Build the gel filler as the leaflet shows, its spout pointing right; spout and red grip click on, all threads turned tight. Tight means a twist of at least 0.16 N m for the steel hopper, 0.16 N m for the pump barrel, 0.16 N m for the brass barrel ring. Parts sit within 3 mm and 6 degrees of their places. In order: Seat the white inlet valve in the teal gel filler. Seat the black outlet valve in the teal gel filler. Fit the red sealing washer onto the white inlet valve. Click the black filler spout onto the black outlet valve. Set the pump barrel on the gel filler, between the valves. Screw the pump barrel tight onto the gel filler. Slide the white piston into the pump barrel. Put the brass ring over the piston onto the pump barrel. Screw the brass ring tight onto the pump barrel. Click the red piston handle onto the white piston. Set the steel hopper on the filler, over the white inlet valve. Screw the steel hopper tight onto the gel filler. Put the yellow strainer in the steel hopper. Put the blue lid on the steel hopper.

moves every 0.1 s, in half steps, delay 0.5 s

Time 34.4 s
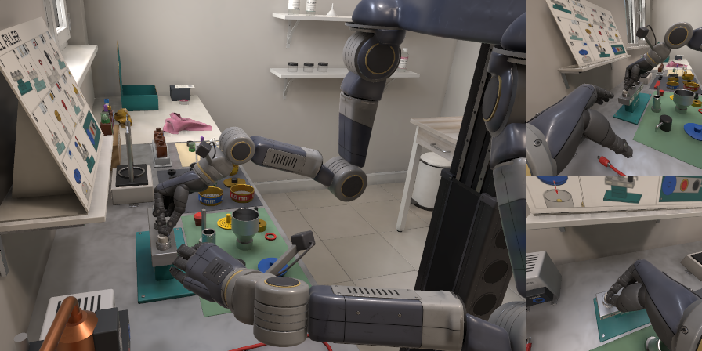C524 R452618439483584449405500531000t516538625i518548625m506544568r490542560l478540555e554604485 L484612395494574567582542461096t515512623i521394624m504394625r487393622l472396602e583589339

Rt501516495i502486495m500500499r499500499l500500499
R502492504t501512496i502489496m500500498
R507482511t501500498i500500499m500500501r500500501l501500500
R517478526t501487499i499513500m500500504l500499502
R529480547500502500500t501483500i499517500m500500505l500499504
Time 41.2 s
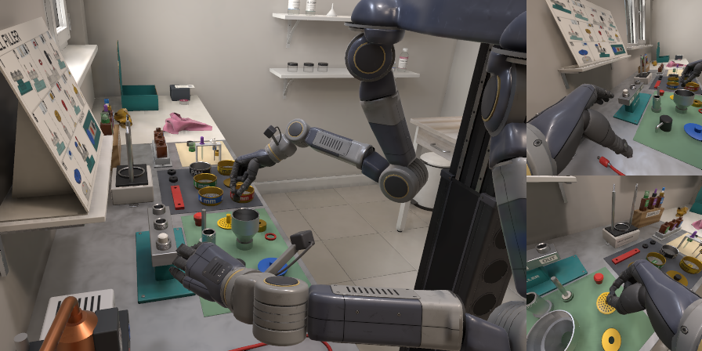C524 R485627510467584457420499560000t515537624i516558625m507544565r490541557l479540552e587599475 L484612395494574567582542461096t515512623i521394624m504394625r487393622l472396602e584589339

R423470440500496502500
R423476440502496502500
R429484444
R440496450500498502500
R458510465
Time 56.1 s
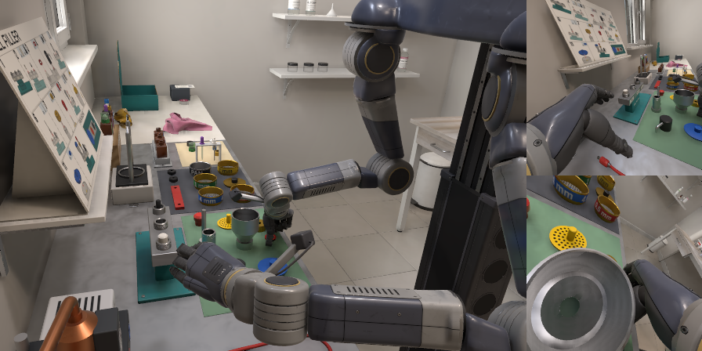C524 R512657495500600500514500599019t516520606i518564607m506544575r490540566l479539560e583600489 L484612395494574567582543461096t515512623i521394624m504394625r488393622l472396602e584589339

R502492500m500500497r500500497l501500497
R502484500i501495498m500500497r500500497l501501497
R502480502m500500497r500500497
R502474502m500500497r500500497l500500498
R502466502m500500497r500500497l500501498
R502448500
R500430500m500500497r500501498
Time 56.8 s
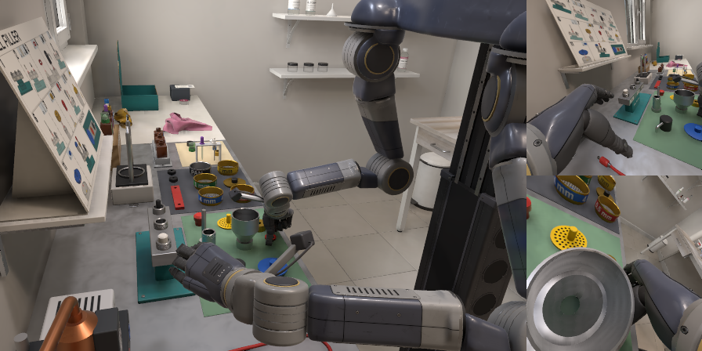C524 R512656495500600500514500599017t517522606i518564608m506544572r490540563l479539557e583600489 L484612395494574567582542461096t515512623i521394624m504394625r487393622l472396602e584589339

R498414500500496500500
R496404498500488500500m500501498r499501499l500501499
R490412497500478500500e485506490
R486426498500468500500e488504485
R482442498500464500500r500501499e489504493
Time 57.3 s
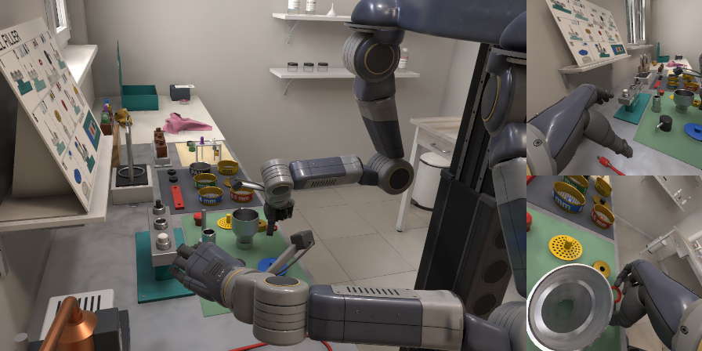C524 R512647495500600500514500599017t517522606i518564608m506544567r490540559l479540553e583600489 L484612395494574567582542461096t515512623i521394624m504394625r487393622l472396602e584589339

R477454495500462500500
R473462489500462500500
R466470484500464500500
R459478472500464500500
R451484461500464500500
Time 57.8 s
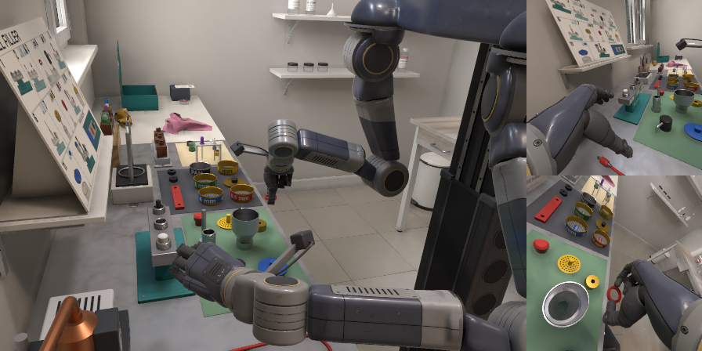C524 R509624494500600500498500600018t517522606i518564608m506545564r490541558l479541552e580602487 L484612395494574567582542461096t515512623i521394624m504394625r487393622l472396602e584589339

R444490448500464502500
R436492437500464502500
R431494427500466500500
R431498423498468500500
R431500423498470500500
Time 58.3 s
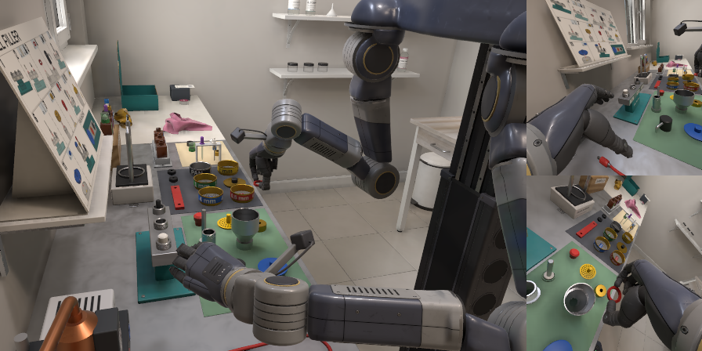C524 R499614489501600500460500592018t517522606i518564608m506545564r490542557l479541552e571604487 L484612395494574567582542461096t515512623i521394624m504394625r487393622l472396602e584589339

R431502425498472502500
R431504423498472502500
R433506423498470500500
R433508427500468500500
R434512431500468502500
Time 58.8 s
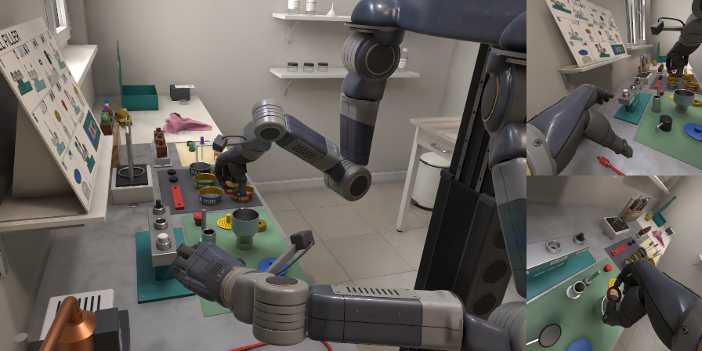C524 R482612472501600500435500576018t517522606i518564608m506545564r490542557l479541552e555604485 L484612395494574567582542461096t515512623i521394624m504394625r487393622l472396602e584589339

R439516440498472502500
R450520451498480502500
R466522470498488502500
R482520484
R493510495
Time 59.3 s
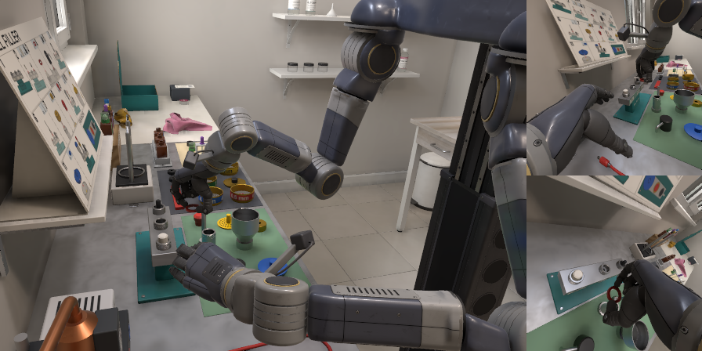C524 R463614450501600501416501554018t517522606i518564608m506545564r490542557l479541552e537601480 L484612395494574567582542461096t515512623i521394624m504394625r487393622l472396602e584589339

R500502500498500500500
hold
hold
hold
R502506502
